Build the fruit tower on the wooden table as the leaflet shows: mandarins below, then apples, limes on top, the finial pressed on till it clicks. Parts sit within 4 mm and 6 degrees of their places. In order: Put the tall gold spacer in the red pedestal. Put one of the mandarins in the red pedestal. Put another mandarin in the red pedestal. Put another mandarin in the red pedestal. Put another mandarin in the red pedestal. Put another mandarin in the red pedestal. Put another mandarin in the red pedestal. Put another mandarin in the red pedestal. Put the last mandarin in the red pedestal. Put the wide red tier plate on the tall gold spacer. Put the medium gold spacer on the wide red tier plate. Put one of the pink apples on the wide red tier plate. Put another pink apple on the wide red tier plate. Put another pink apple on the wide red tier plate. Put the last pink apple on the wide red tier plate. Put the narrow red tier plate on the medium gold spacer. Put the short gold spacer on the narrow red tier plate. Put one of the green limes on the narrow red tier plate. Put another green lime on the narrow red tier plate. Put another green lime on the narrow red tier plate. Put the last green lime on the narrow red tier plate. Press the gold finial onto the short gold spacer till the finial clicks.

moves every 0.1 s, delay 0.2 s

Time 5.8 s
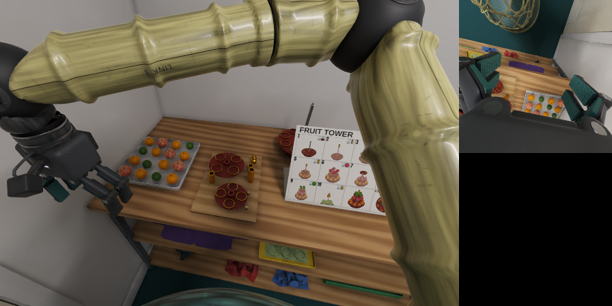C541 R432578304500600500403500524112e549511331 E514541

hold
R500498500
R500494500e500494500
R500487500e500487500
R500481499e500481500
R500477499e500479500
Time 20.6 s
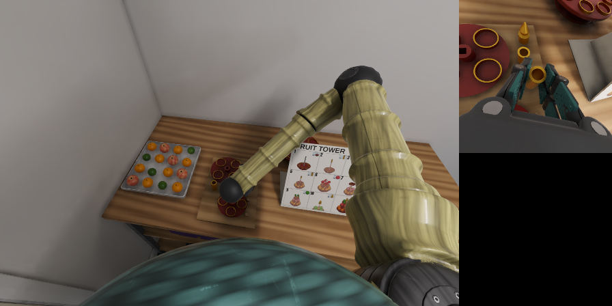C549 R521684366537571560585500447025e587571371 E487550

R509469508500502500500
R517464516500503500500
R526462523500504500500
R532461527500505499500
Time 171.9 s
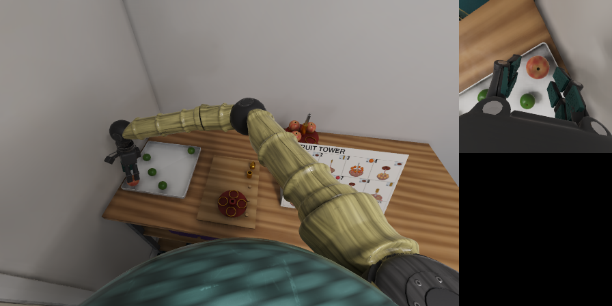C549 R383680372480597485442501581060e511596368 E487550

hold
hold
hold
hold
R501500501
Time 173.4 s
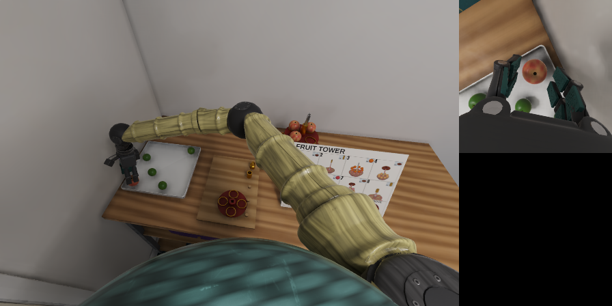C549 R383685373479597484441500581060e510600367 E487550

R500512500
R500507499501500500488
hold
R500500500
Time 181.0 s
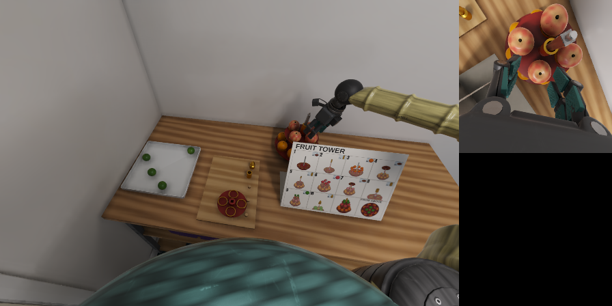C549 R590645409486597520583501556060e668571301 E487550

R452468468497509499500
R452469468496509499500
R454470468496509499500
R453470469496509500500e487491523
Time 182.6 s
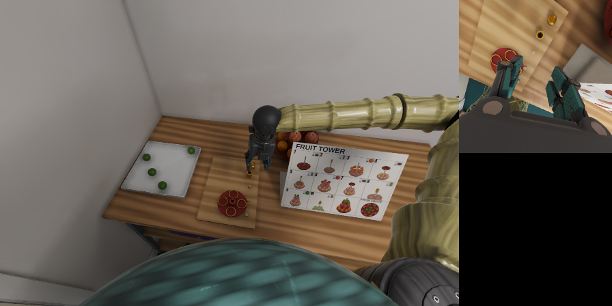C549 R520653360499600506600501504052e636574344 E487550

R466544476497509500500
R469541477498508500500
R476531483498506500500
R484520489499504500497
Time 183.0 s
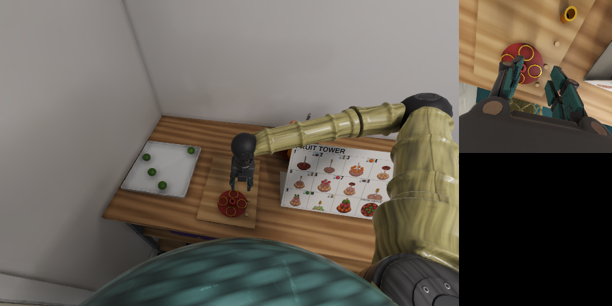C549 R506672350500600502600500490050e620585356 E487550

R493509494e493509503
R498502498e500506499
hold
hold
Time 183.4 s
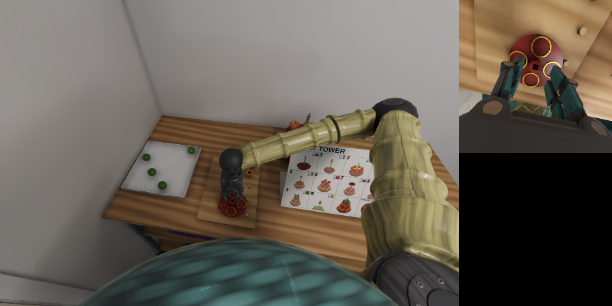C549 R500680346501600500599500485047e615590358 E487550

hold
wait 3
R501500499
hold
hold
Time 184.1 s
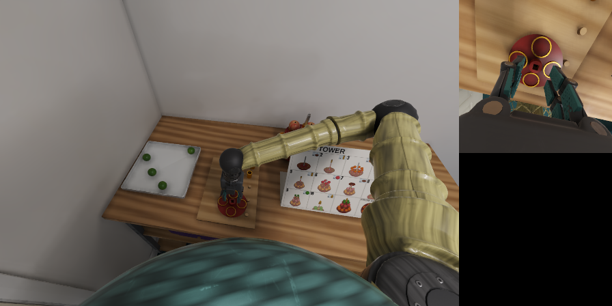C549 R500680346500600500599500485047e615590358 E487550

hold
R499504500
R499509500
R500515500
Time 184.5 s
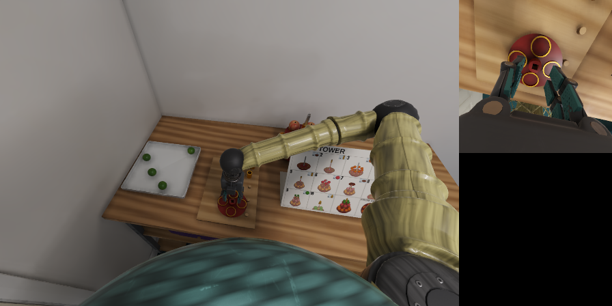C549 R500681346500600501599500485047e615590358 E487550

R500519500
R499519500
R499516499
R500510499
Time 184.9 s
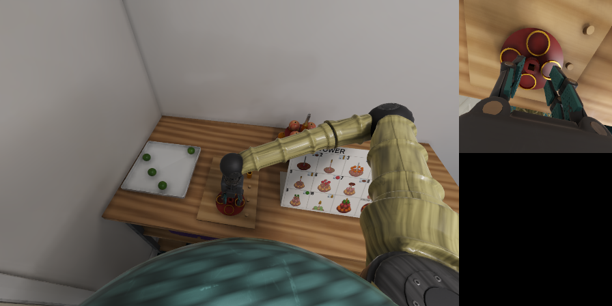C549 R500688346500600500599500485047e614594358 E487550

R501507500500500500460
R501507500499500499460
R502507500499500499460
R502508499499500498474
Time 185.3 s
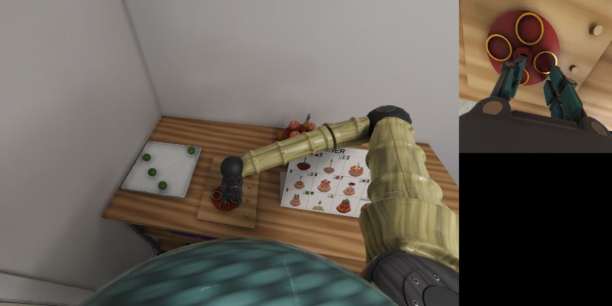C549 R499689346499600501599502486025e614595358 E487550

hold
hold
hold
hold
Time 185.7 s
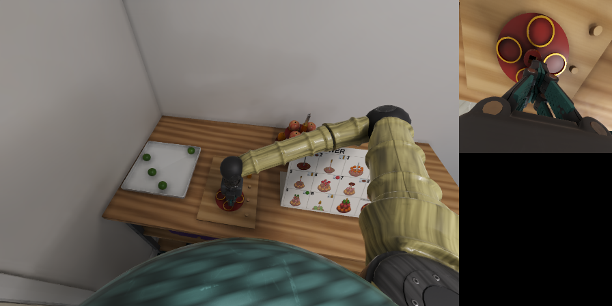C549 R500690346500600501599501486000e614595358 E487550

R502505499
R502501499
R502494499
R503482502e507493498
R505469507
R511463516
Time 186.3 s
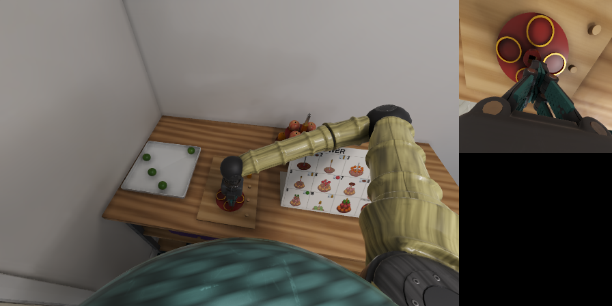C550 R500688346500600501599500486000e615593357 E487550

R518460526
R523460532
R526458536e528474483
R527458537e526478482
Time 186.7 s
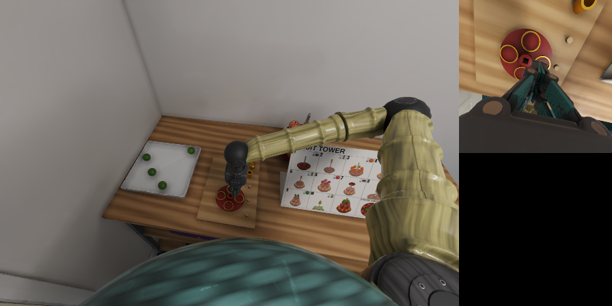C549 R506672354500600501599500486000e624581353 E487550

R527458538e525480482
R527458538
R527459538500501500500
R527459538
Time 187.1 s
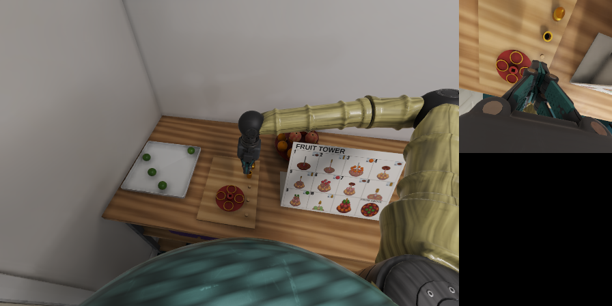C549 R518654370500600500599500486000e635572345 E487550

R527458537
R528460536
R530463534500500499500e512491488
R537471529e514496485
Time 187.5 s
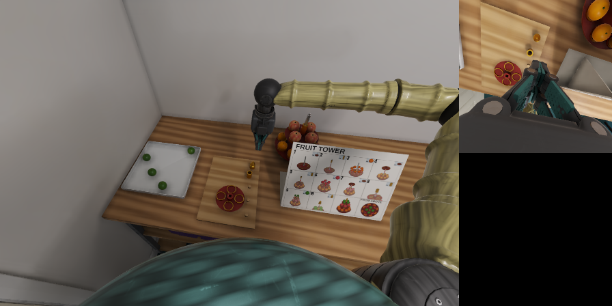C549 R530636386499600500599501485000e641565339 E487550

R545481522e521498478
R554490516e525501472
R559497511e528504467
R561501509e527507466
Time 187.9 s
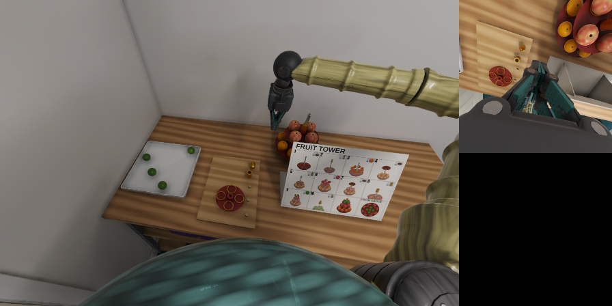C550 R548625398500600500599500485000e650564330 E487550

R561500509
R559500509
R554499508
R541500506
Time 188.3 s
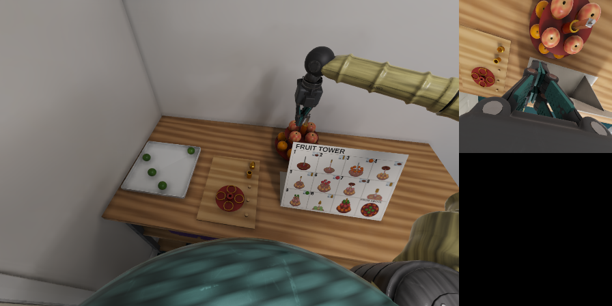C549 R574625403499600500599501485000e660566316 E487550

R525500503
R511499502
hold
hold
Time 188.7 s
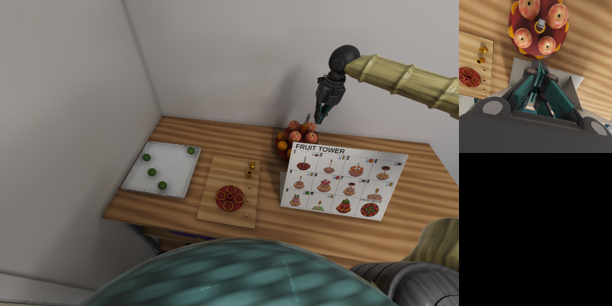C550 R590625405500600500599500485000e664567310 E487550

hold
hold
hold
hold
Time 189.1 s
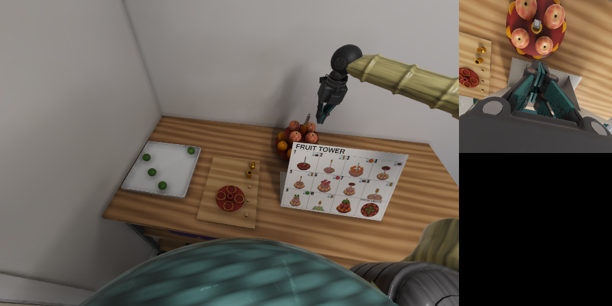C549 R590624405500600500599500485000e664567310 E487550

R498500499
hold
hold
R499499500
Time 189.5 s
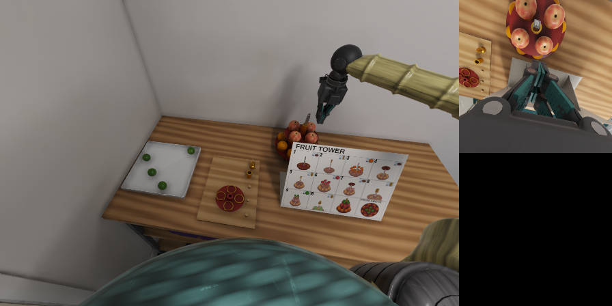C549 R590625405500600500599500485000e664567310 E487550

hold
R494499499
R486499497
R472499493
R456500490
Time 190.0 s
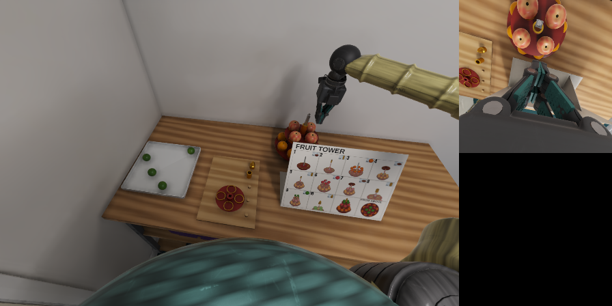C549 R587625405500600500599500485000e663566311 E487550

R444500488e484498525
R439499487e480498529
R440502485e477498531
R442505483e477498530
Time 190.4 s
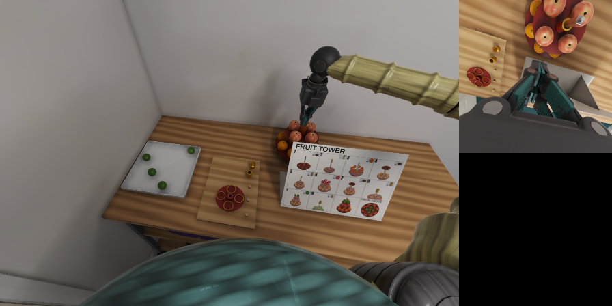C550 R565624400501600501599500485000e657564321 E487550

R446514479500500501510
R453524475500500501509
R459533471499500500516
R462538469
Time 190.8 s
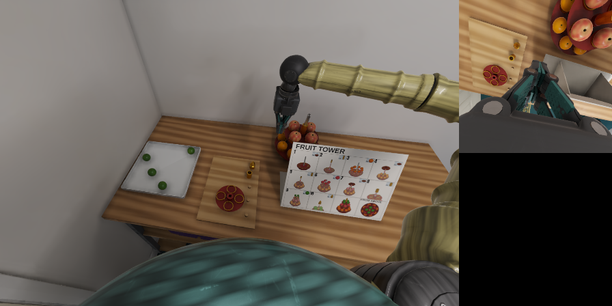C549 R543631391501600501599500485009e648565333 E487550

R463540469500500501515e483516518
R463540468
R464540468500500501508
R463541468
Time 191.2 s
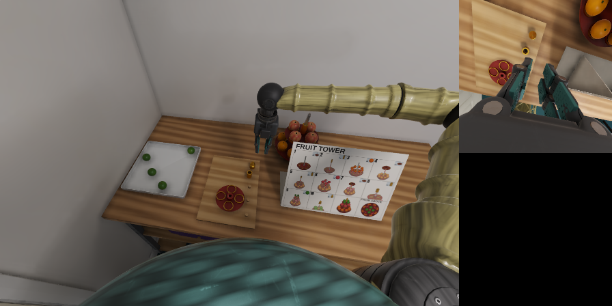C550 R526647378501600500599499485023e639570341 E487550

R464540469500500500507e471520523
R464540468e471525522
R464540469500500501507
R466538470
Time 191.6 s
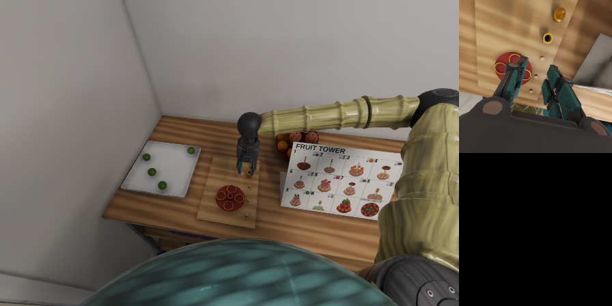C549 R511665364501600500599499485038e627579352 E487550

R472531475500500501503
R480522482
R488512490
hold
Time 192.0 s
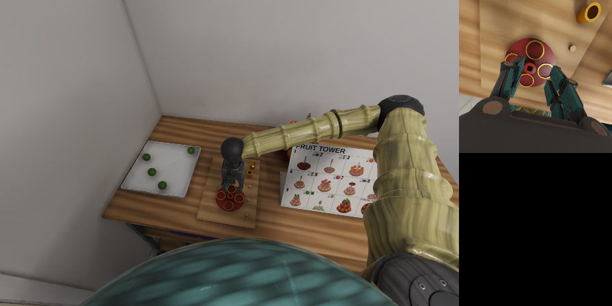C549 R499679353500600500599500485048e614587359 E487550

R499500499500500500500
hold
hold
R500504500
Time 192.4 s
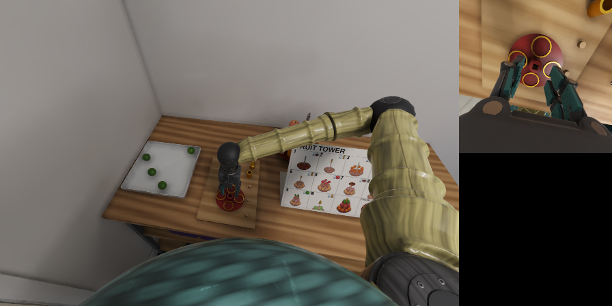C549 R497680352500600500599500484048e613588359 E487550

R500509500
R500515499
R499518499500501500500e498513499
R499518499
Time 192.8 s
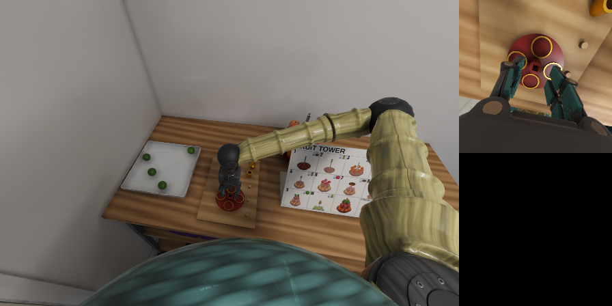C549 R498683352500600500599500485048e612590359 E487550

R500515500
R500511500
R500506500
R500502500
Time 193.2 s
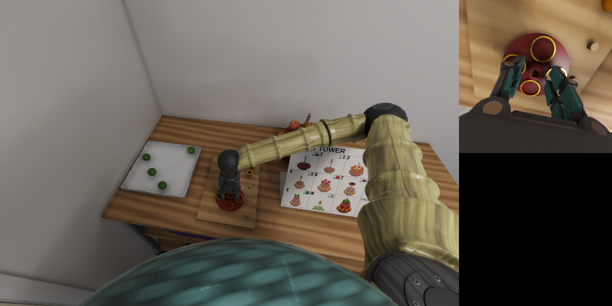C549 R497690352500600500599500484048e611594359 E487550

hold
R500500500500500500460
R500500500500500500460
R499500500500500500460
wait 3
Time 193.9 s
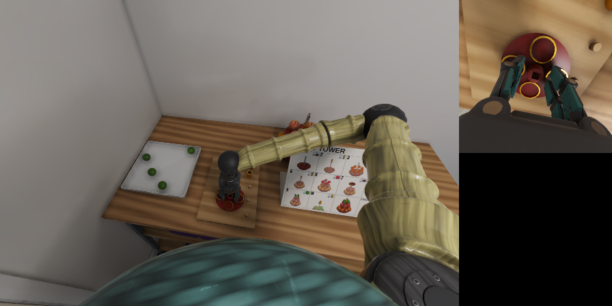C549 R497691352500600500599500484048e611594359 E487550

R500499500501500500460
R500499500501500500473
R500500499500500500500
R500500499
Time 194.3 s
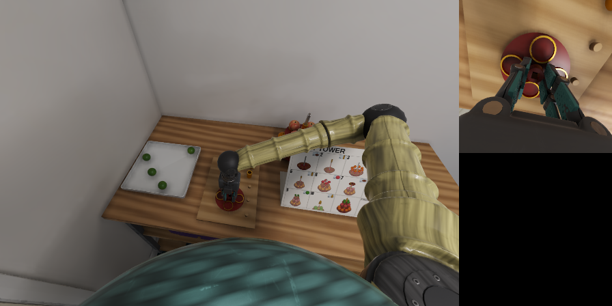C549 R497691352500600500599500484027e611594359 E487550

hold
hold
R499494500
R500488500
R502478502
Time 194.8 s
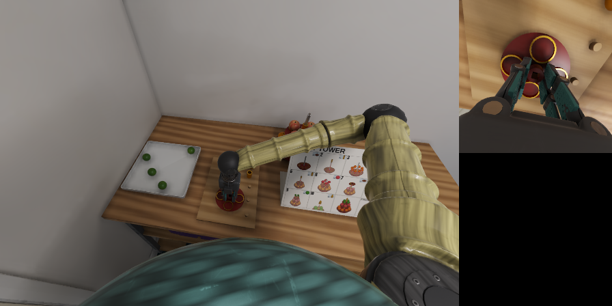C549 R497690352500600500599500484027e611594359 E487550

R505470506
R512463514e518479493
R519461522e523477489
R525459529e529475485
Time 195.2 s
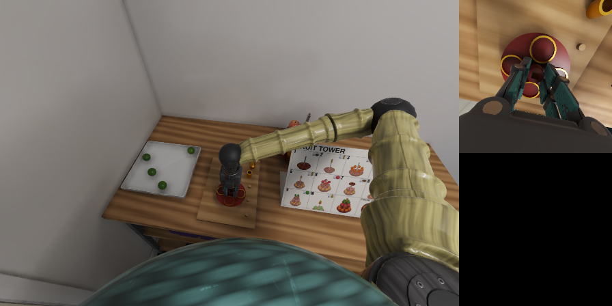C549 R500678355500600500599500484027e616587358 E487550

R528458532e529475483
R529457533e528476482
R529457533
R529458533
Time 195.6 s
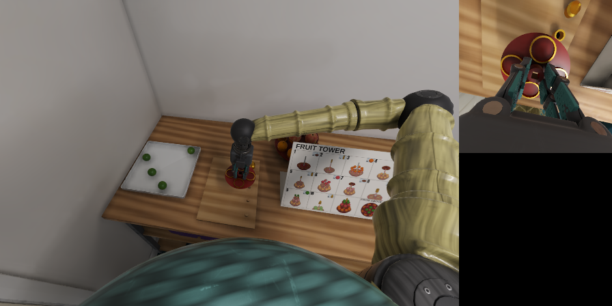C549 R512660368499600500599501484026e628576350 E487550

R529457534
R529458534
R530458533e516487485
R530459532
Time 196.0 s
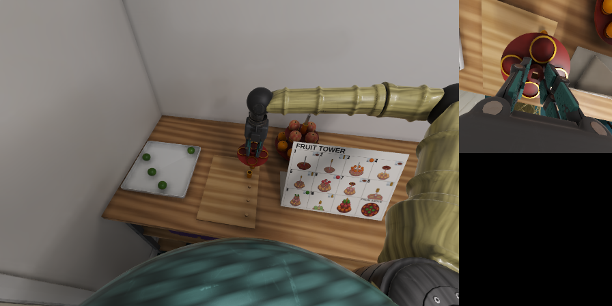C549 R525641383500600500599500484026e637567343 E487550

R533463530
R540471525500499499500
R547481520
R554491514
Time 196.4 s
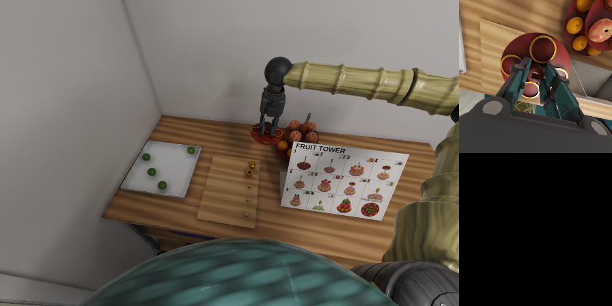C550 R540626396500600500599500484026e644562336 E487550

R559497511e529508467
R560500509
R559500508
R557500508
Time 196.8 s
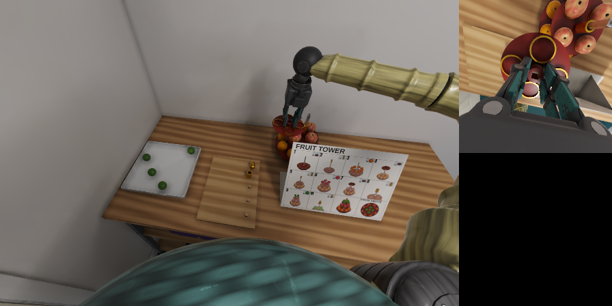C549 R564625401500600500599500485026e655566323 E487550

R553499508
R540500506
R525500504
R511499502
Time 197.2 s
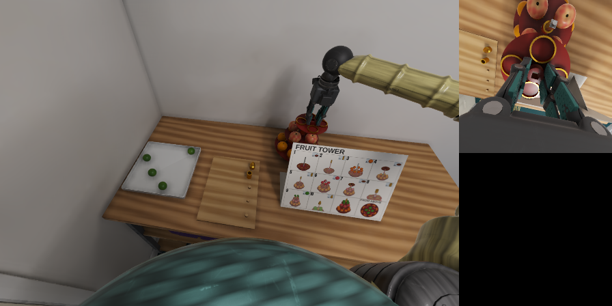C549 R587625405500600500599500485026e663567312 E487550

hold
hold
hold
hold
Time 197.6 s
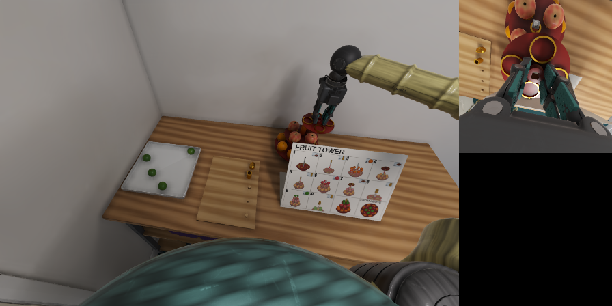C550 R590625405500600500599500485026e664567310 E487550

hold
R499500505
R498499511
R496500521
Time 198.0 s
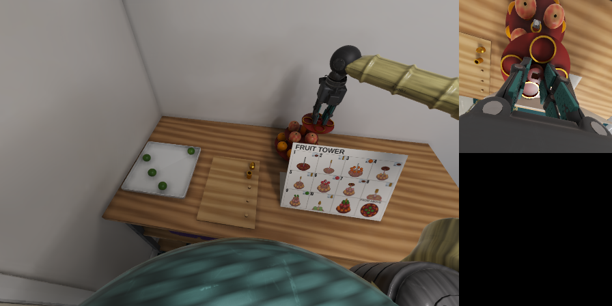C549 R590625406500600500599500485026e663567311 E487550

R496500529
R496501532500500500500
R496502531
R497505523
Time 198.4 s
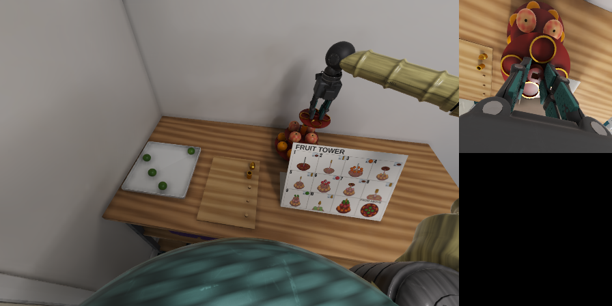C550 R589626417500600499599500485026e658565319 E487550

R497507515
R498509506
R500510501
R500507500
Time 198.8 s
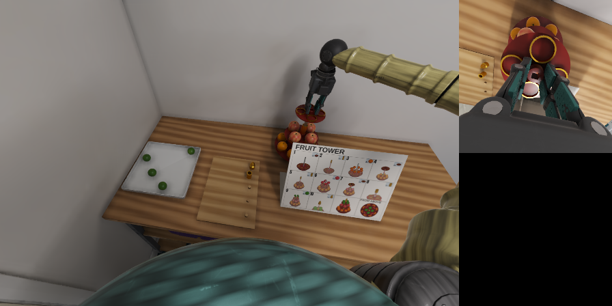C549 R588629425500600499599500485027e654565325 E487550

R499504499
R499501499
hold
hold
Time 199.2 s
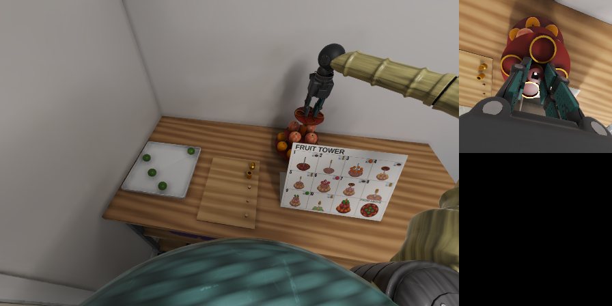C550 R588631425500600500599500485027e654566325 E487550

hold
R499503500
R499508499
R499516499
R499522500e499509502
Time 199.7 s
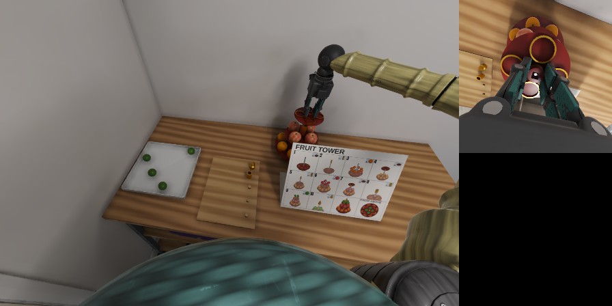C550 R588633425500600500599500485027e654566325 E487550

R499524500
R500521499
R499512499
R499506499500500500521
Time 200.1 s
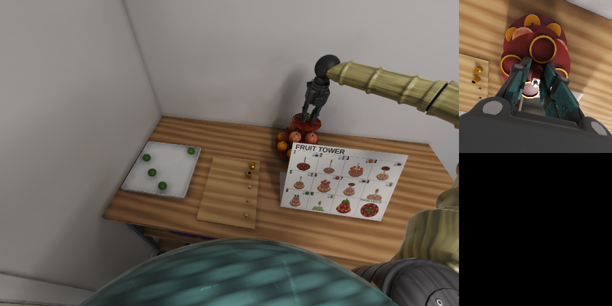C550 R588643425500600499599500485027e654569325 E487550

hold
hold
hold
R499498499
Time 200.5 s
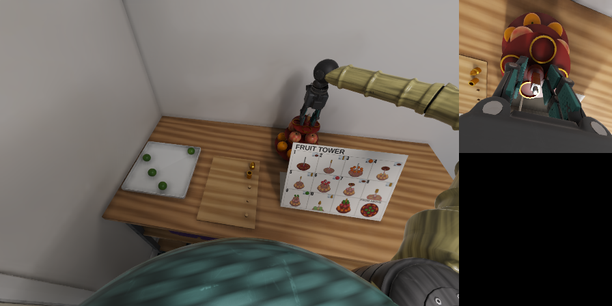C550 R588644425500600499599500485048e654570326 E487550

R499493499
R499485499
R499472499
R496462498
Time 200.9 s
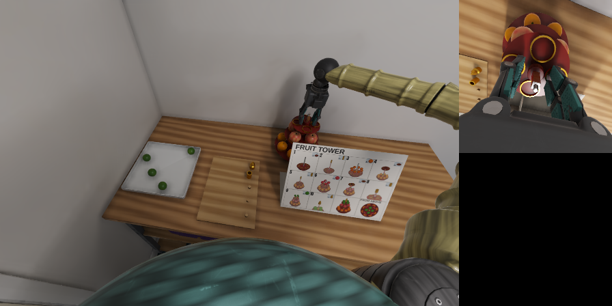C550 R588641425500600499599500485048e654569325 E487550

R488459493
R479461487
R470464481e498493502
R465469479
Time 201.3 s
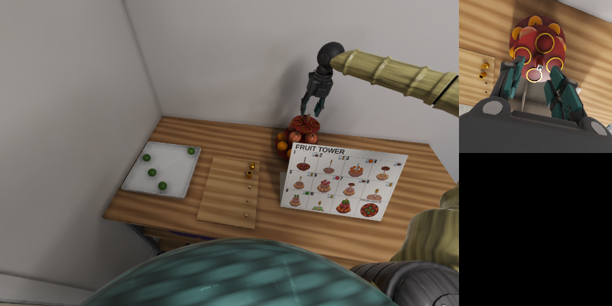C550 R583625422500600500599500485048e654564325 E487550

R470479482
R480486488
R490494494
hold
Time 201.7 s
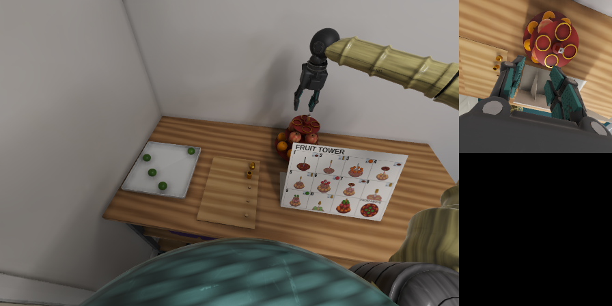C549 R572615415500600500599500485048e653562326 E487550

R499500499
hold
hold
hold
R498501500
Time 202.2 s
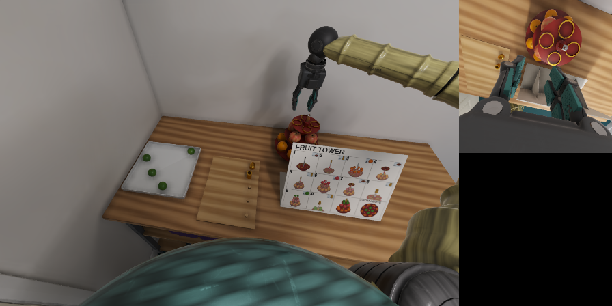C549 R571615414500600499599500485048e653561326 E487550

R493505500
R484514499501500500500
R473524498502501499500e490499512
R463534496e484495518
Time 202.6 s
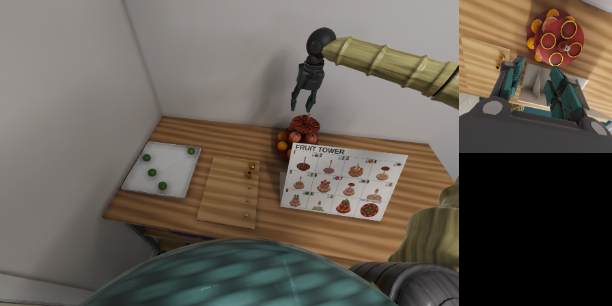C549 R568618414500600500599500485048e651562328 E487550

R456542493502500499500e480495522
R451549488e475496526
R450553482502500499500e474496526
R451557475e472496526
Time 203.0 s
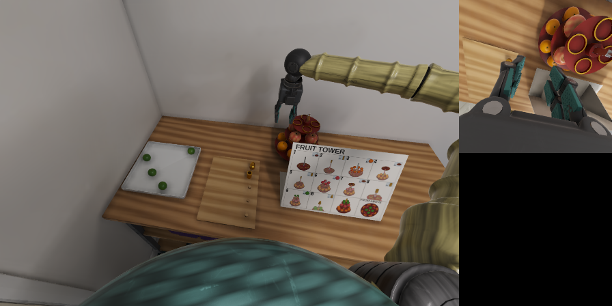C550 R550636411502600502599498484048e643560337 E487550

R455556470501499501500e472495524
R460553466500499502500e471494523
R466550464e473495521
R473545464499500502500e473496519
